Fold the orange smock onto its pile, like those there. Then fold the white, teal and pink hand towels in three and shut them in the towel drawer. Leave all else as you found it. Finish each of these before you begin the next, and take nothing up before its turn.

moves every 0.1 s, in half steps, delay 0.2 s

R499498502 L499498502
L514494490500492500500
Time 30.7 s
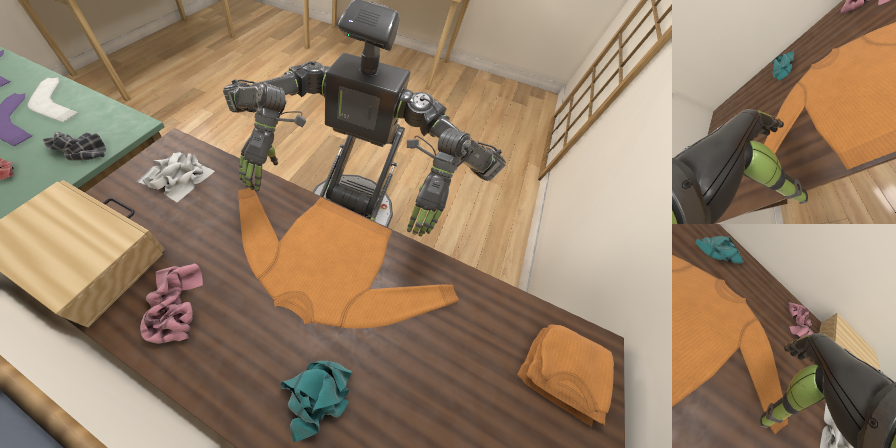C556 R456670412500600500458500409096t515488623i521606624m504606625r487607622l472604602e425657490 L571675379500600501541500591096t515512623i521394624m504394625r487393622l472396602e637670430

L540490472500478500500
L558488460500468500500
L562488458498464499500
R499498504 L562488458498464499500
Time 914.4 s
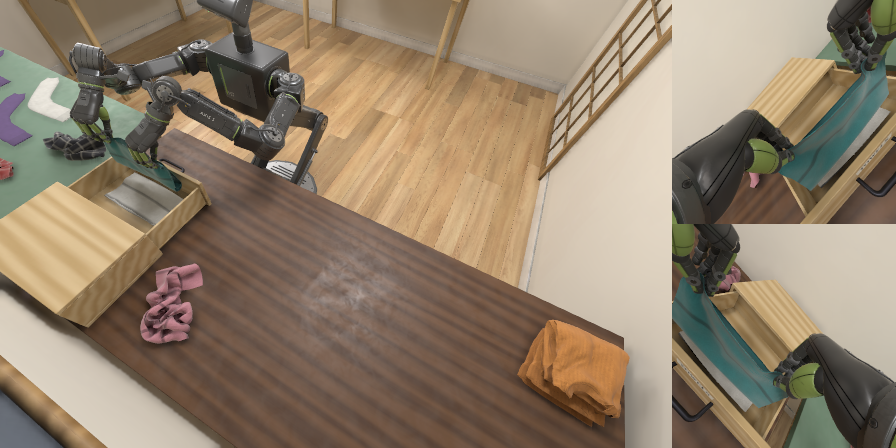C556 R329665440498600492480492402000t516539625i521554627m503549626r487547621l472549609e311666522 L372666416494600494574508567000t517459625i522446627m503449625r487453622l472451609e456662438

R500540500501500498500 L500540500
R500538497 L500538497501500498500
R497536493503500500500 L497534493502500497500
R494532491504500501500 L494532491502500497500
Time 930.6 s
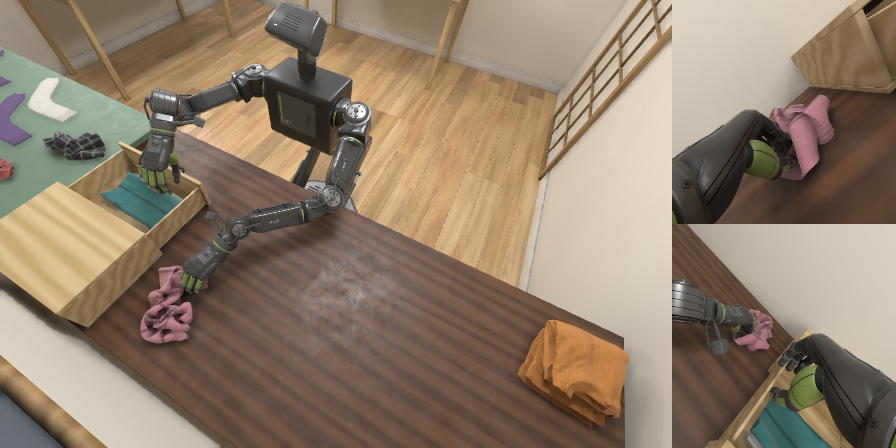C556 R390668397497599483480483404034t515522624i521571625m504571625r488572622l472574609e370670484 L408716340470589466559545567009t517463624i521440625m504439626r488439622l472437610e507692403

L542510503502492497500t496510502
L543512506502492497500t496511502
L541512507505492496500t496513502
L539514511505492496500t496514502
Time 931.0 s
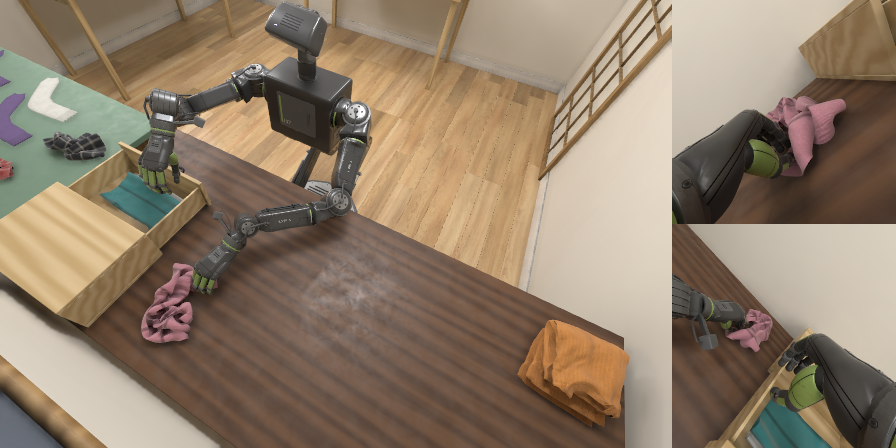C556 R390668397497599483480483404034t515522624i521571625m504571625r488572622l472574609e370670484 L416716341472590466555543571007t517461624i521440625m504439626r488439622l472437610e513694403

L540514514503490495500t496516503
L540516516503490495500t496517503
L539516518503492495500t496519503
L540518519503492495500t496520503
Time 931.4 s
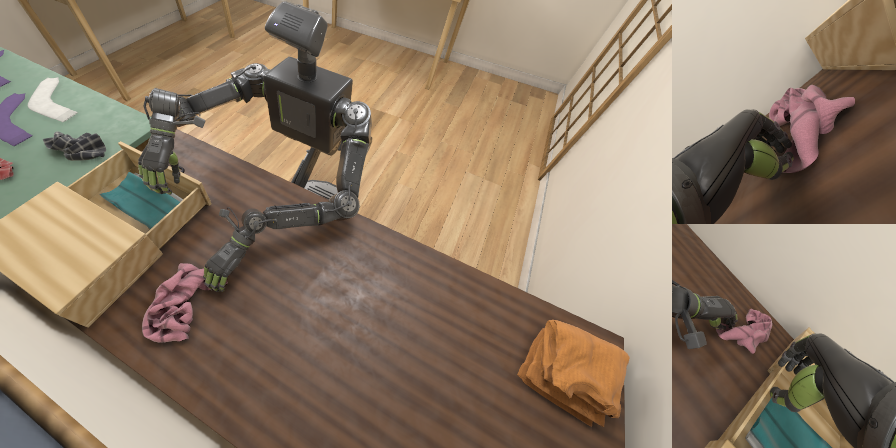C556 R390668397497599483480483404034t515522624i521571625m504571625r488572622l472574609e370670484 L423717343476591467551541575006t516460623i521440625m504439626r488439622l472437610e519696402

L539518518505492496500t495522504
L539520521505492496500t495523504
L536520526506492495500t497517504m500501500r500503500l500503500
L535522527505492493500t499505501i500503499m500502499r500506500l500506500
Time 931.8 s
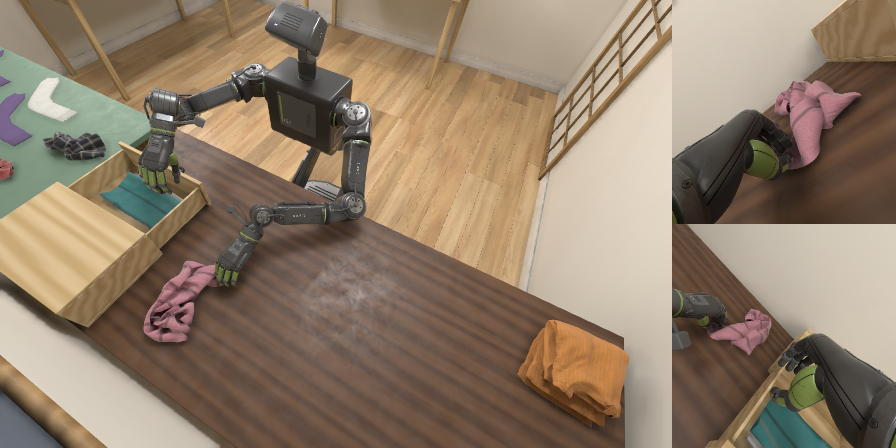C556 R390668397497599483480483404034t515522624i521571625m504571625r488572622l472574609e370670484 L430717347478592467548539579006t515461622i521440625m504439626r488439622l472437610e525699403

L532522528505492493500t500499500i500505499m500503499
L531518529505492496500t499510503i500499500m500499500r500497500l500497500
L532514530505492496500t498516506i500498501
L532514530505492496500t498519506
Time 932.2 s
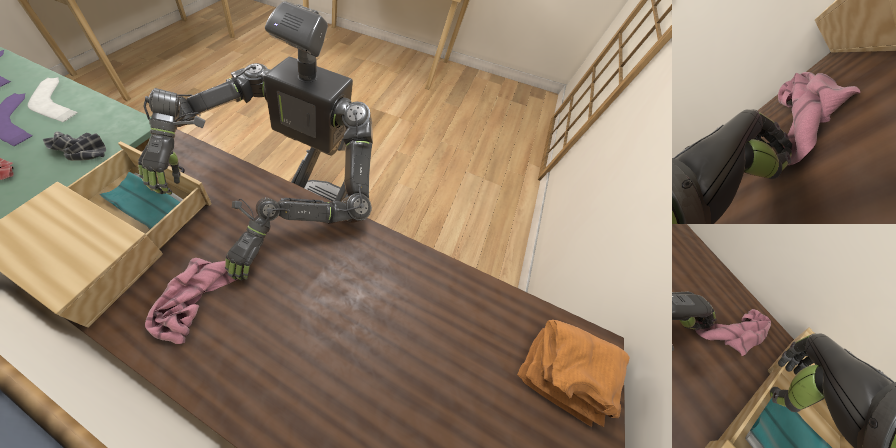C556 R390668397497599483480483404034t515522624i521571625m504571625r488572622l472574609e370670484 L436718353482593468544536582000t517453620i521442625m504441625r488444622l472442610e529701404

L531516529505492496500t497522506
L531518529505492493500t496525506
L531518529505492493500t496528507
L532520530506492495500t495531507
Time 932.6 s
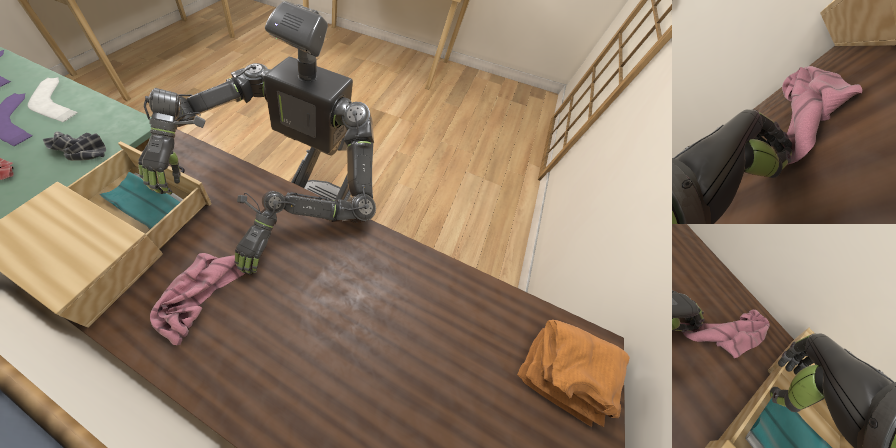C556 R390668397497599483480483404034t515522624i521571625m504571625r488572622l472574609e370670484 L442718359484594469539535585000t517454620i521440626m504439625r488439622l472437610e533702404

L532520530506492495500t495533506
L529522525506492495500t495535506
Lt494536505
Lt494538505
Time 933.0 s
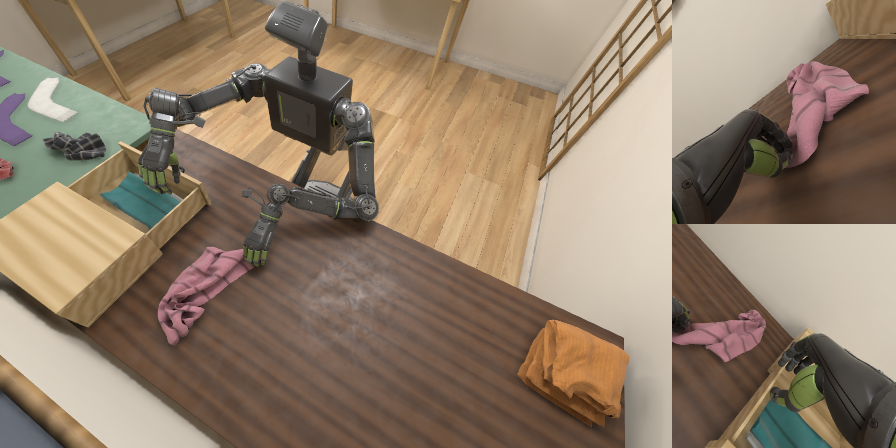C556 R390668397497599483480483404034t515522624i521571625m504571625r488572622l472574609e370670484 L447717364487594470535533588002t517456621i521440626m504439625r488439622l472437610e535703405

Lt493538503
Lt493540503
L507526507t493540502
L507522507
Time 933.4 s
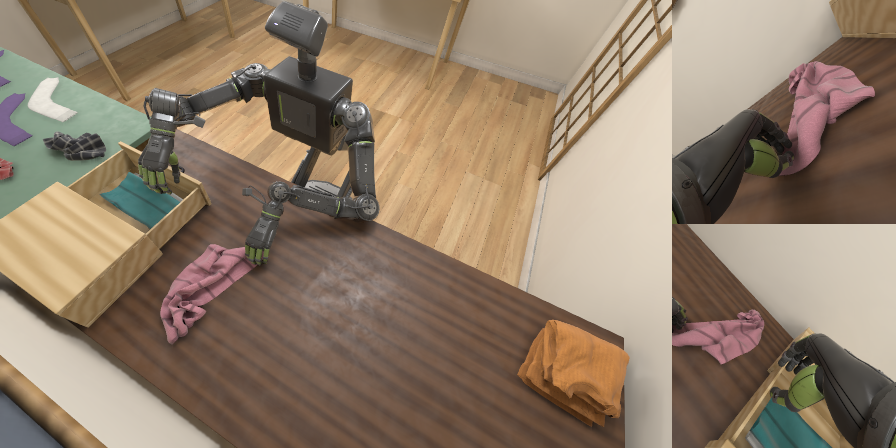C556 R390668397497599483480483404034t515522624i521571625m504571625r488572622l472574609e370670484 L448717364487595470534533588006t517460623i521440626m504439625r488439622l472437610e536703405

L507520507
L507520507
L507518507
L507516507t496531501
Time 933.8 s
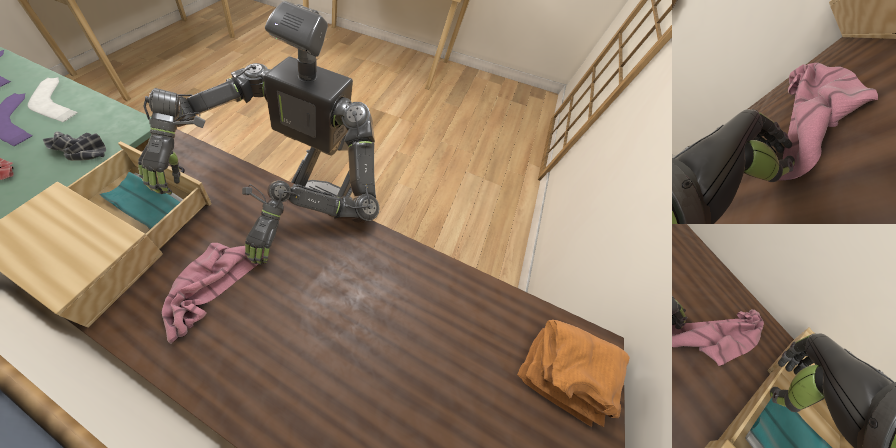C556 R390668397497599483480483404034t515522624i521571625m504571625r488572622l472574609e370670484 L448716365487595471534532588014t514468624i521440626m504439625r488439622l472437610e536703405

L507516507t496528501
L504516508t497525501
L504514508t497522501
Lt498520502
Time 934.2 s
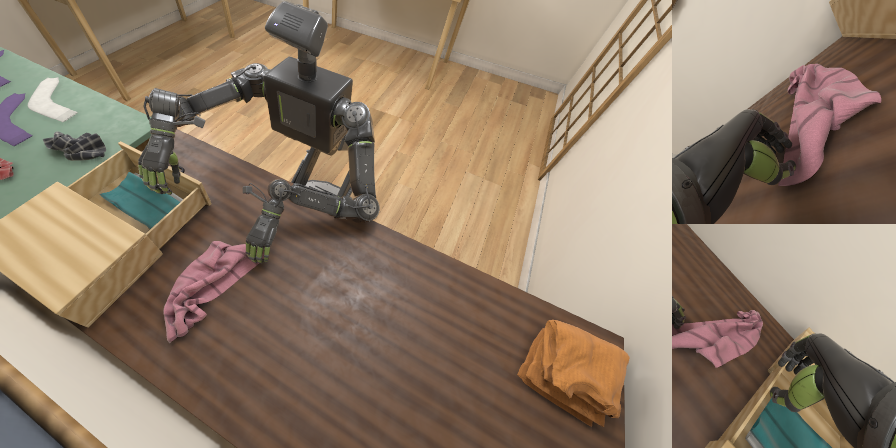C556 R390668397497599483480483404034t515522624i521571625m504571625r488572622l472574609e370670484 L448715365488595471534531589019t513474625i521440626m504439625r488439622l472437610e536703405

L504514505t499517502
Lt500515502
Lt500513501
Lt501511500
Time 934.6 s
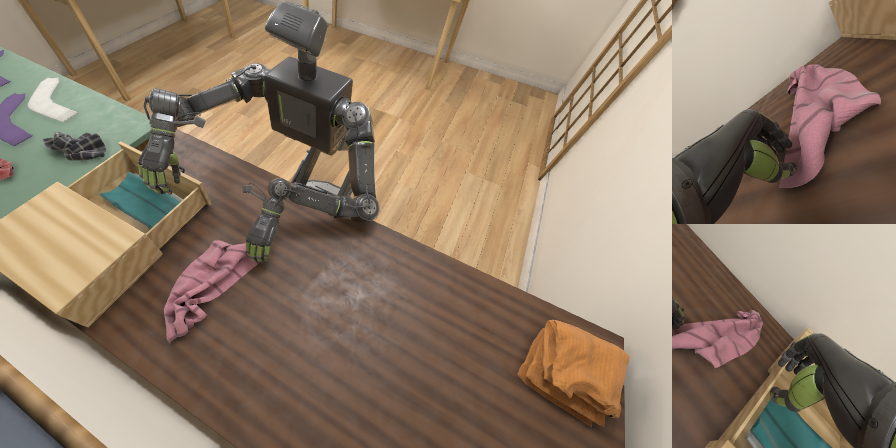C556 R390668397497599483480483404034t515522624i521571625m504571625r488572622l472574609e370670484 L448715366488595471534531589021t513475626i521440626m504439625r488439622l472437610e536702405

Lt501509500
Lt501508500
Lt502506500
Lt502505500e513482492
Lt502503500e518458481
